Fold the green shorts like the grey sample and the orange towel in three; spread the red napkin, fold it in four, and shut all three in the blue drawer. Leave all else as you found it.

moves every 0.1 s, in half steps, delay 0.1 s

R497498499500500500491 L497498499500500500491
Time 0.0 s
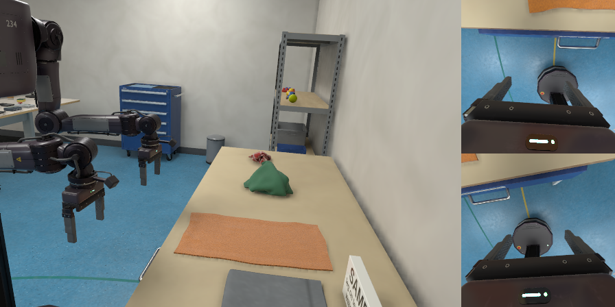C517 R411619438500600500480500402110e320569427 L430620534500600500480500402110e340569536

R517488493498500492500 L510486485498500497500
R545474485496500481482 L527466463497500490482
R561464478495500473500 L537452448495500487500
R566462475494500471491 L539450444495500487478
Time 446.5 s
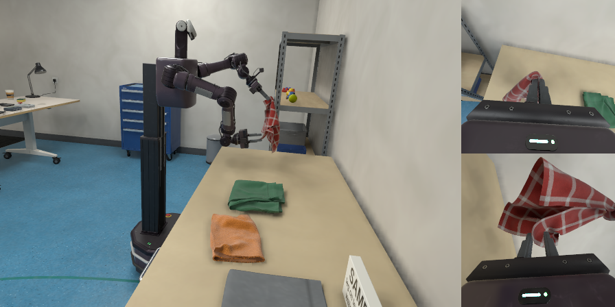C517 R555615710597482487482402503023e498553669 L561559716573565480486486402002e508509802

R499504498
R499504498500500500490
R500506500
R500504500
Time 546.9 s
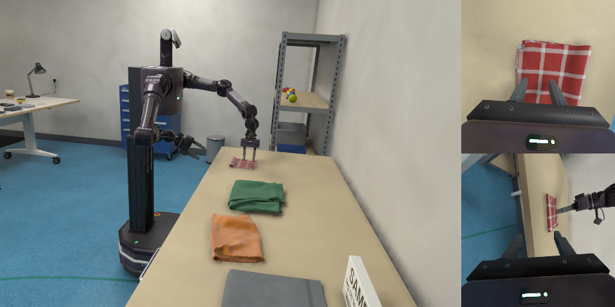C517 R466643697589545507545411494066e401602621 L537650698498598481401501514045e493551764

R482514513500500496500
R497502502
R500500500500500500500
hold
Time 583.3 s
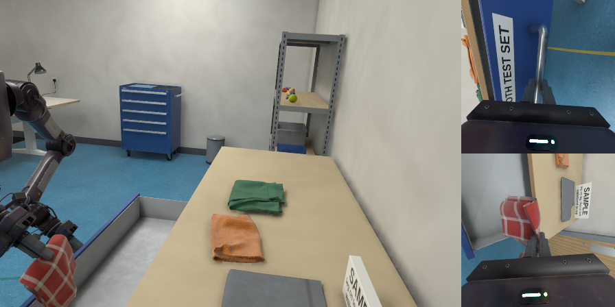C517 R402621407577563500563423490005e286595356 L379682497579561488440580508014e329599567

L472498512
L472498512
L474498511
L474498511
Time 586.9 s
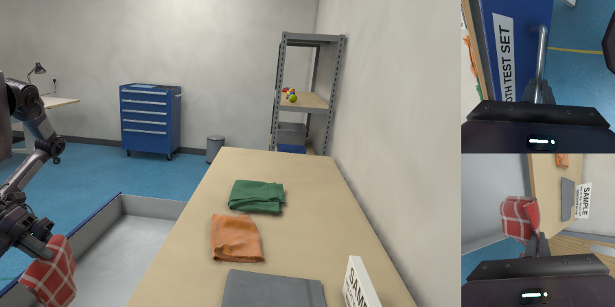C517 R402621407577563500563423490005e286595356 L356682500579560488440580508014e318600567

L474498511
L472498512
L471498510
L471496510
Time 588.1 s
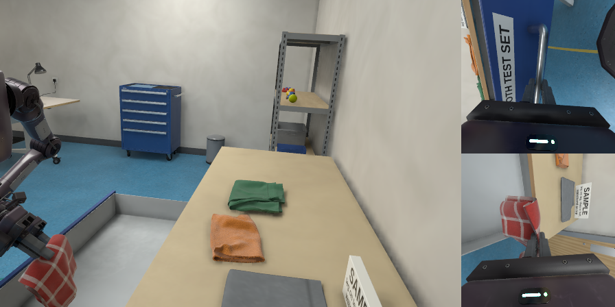C517 R402621408577563500563423490005e286595356 L349682501580560489441580507014e314600565

L470496508500498500500
L470496508
L470496508
L473496509
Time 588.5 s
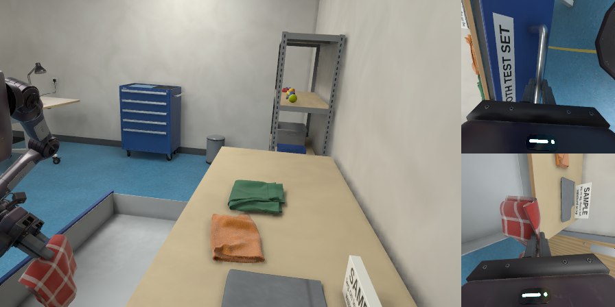C517 R402621408577563500563423490005e286595356 L346682502580559489441581507014e313601565

L473496509501498502500
L472496507
L472496507
L476496507
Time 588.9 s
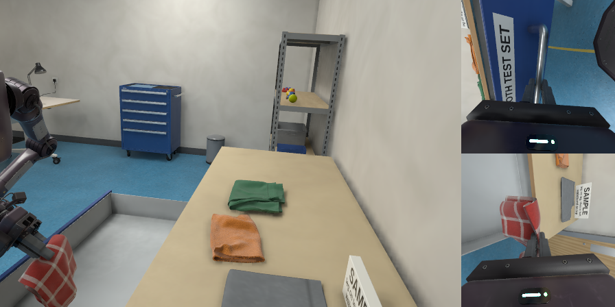C517 R402621408577563500563423490005e286595356 L344682502580559489441581507014e310600565

hold
hold
Le483494503
L498500501500500500500e500500500
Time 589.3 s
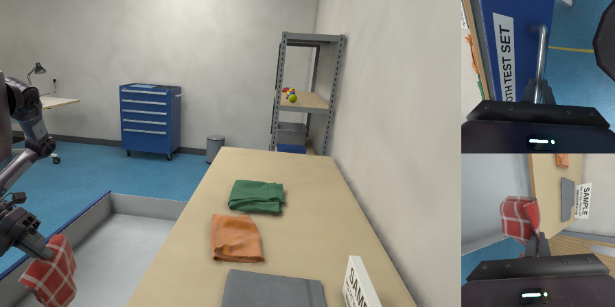C517 R402621408577563500563423490005e286595356 L344682502580559489441581507014e310600565

hold
hold
hold
L500500500
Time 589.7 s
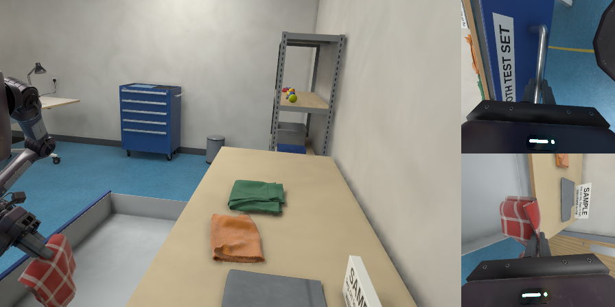C517 R402621408577563500563423491005e286595356 L344682502580559489441581507014e310600565

hold
hold
hold
L500500500500500500507
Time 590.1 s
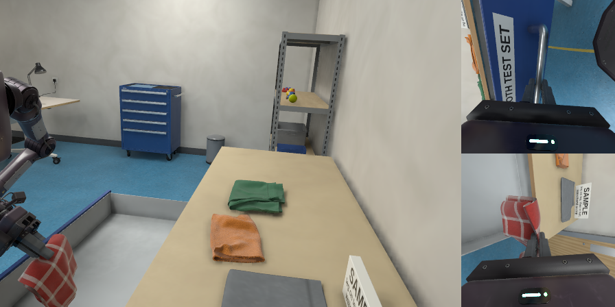C517 R402621408577563500563423491005e286595356 L344682502580559489441581507014e310600565

R500500500
R503500501498502501500 L500500500500500500510
R506500503 L500500500500500500508
R510502506 L500500500500500500514
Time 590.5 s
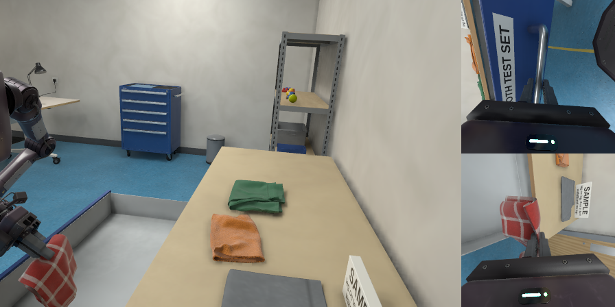C517 R402621408577564499563423491005e287596356 L344682502580559489441581507024e310600565

R512504509498500501500
R515506510498502501500 L496498500500500500512
R523508512498504501500 L475490505e474490504
R529514518497506502500 L452480510501498502500e453478507
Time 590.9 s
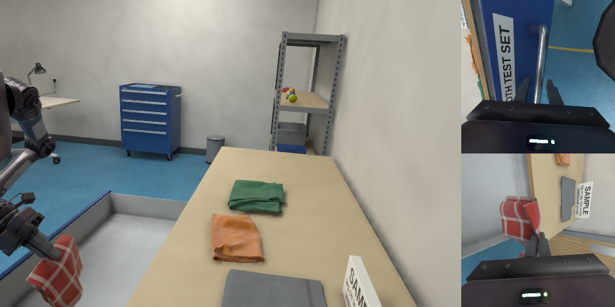C517 R406622409577564497564423490005e292598356 L343682502580559489441581507034e310600565

R533516520495506503500 L449470509e451472511
R534520519494506501500 L462462506e459470513
R532520518496506500500 L482452508500502496500e472468519
R528520516497504502500 L498444513e478462527
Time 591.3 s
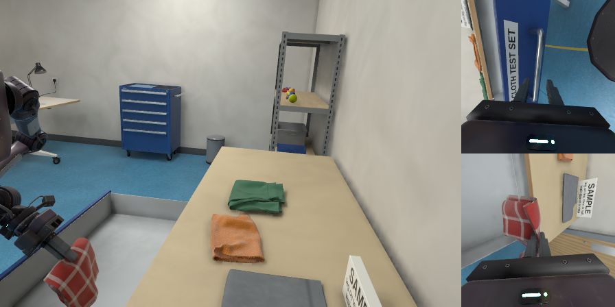C517 R414626414576565491564424490005e308600356 L333674504579560490441580507034e300594567

R525522518495504503500 L509434520500500496500e484452535
R523520515495506503500 L512428525499500494500e487446538
R520520511497506502500 L515434526500502493500e492444535
R519522512497504502500 L520444526500502493495e494448529
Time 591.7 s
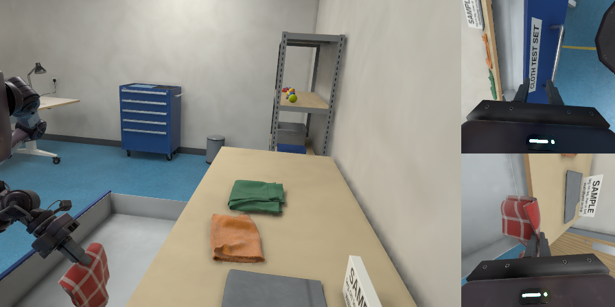C517 R420631417574566486565425490005e321601359 L336660509581557489444582508034e296584574

R520522511496504500500 L529458522498500492500e500460523
R519524509 L541470518498500489491e506474518
R520526507498502501500 L557478515498500489500e518486515
R518526508498504501500 L572482511499500491488
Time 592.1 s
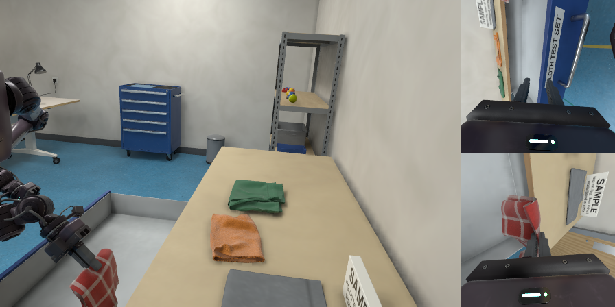C517 R425637419573566482565425491005e328602363 L344651513585552488449586507034e296575580

R517524506497504499500 L578482507499500491500
R514522504497502499500 L579484504498500492500
R508520502 L579486500499500498500
R505516501500502500500 L576486499501500502495
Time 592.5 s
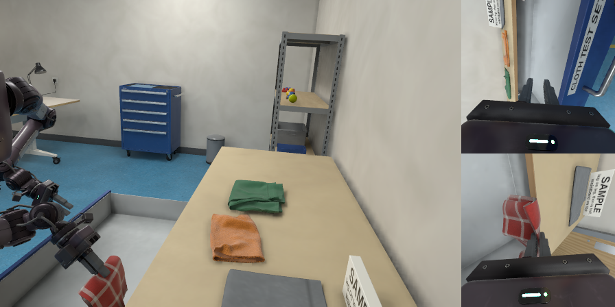C517 R429643421573566480565425491005e332603367 L362648515588547488454588506022e303574583

R504514500 L577486497502500503500
R504514500 L580488495501500506500
R504514500498500501500 L585488494
R504514500 L586488493500500504496
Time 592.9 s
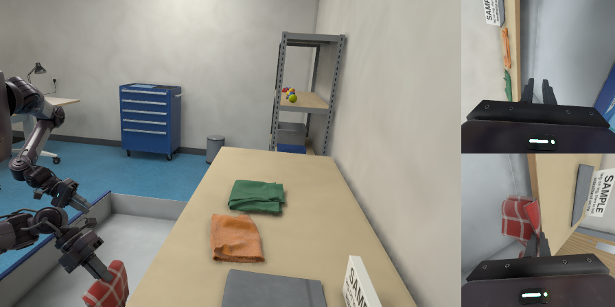C517 R430646421572566479565425490005e332604369 L381645514586550488451587507017e311574585

R503512498 L587490490501500506500
R500510500 L591490488501500506500
R500508500500502500500 L593490485500500504500
R499506498 L589492485500500504500
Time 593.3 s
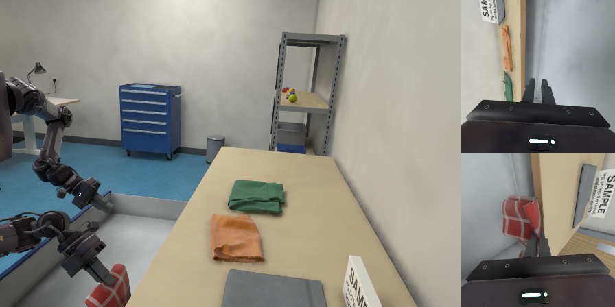C517 R431649421572566478566425491005e332605370 L401643512584553489447585508013e319575585

R499502498 L555494491
L514496496501502502503
L495498499500502500500
L495498499
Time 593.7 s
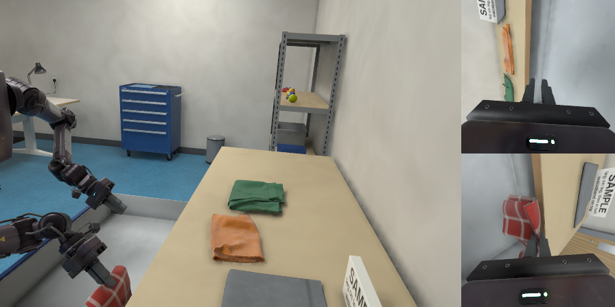C517 R432650421572566478566425490005e332605371 L411643511583555489446584508013e324578584

hold
L499498498500500500503
L499498498500500500495
hold
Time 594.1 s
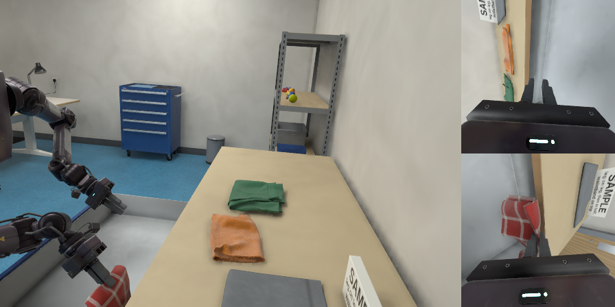C517 R432650421572566478566425490005e332605371 L411643511583555488446584508016e324578584

hold
hold
hold
hold
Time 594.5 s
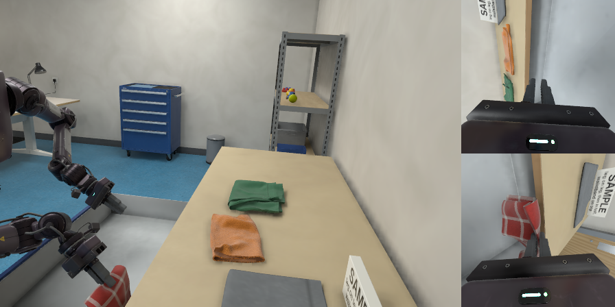C517 R432650421572566478566425490005e332605371 L411643511583555488446584508011e324578584

hold
hold
hold
R505510497
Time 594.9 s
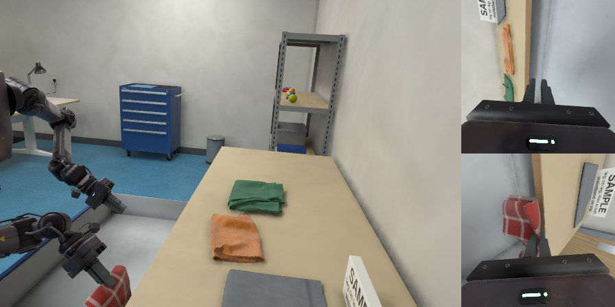C517 R432650421572566478566425490005e332605371 L411643511583555488446584508011e324578584

R513522495499500498500
R510526494
R504522495
R496520498
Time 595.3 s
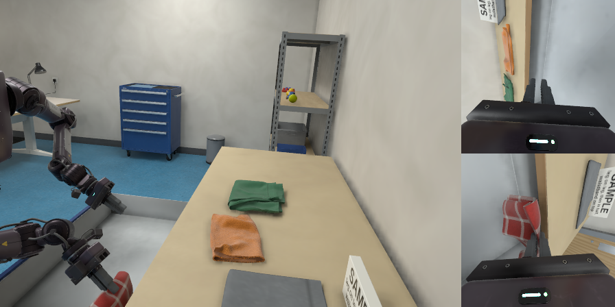C517 R434655420572565477565425491005e332606372 L411643511583555488446584508011e324578584

R488518500
R480516502
R473516502
R470516504
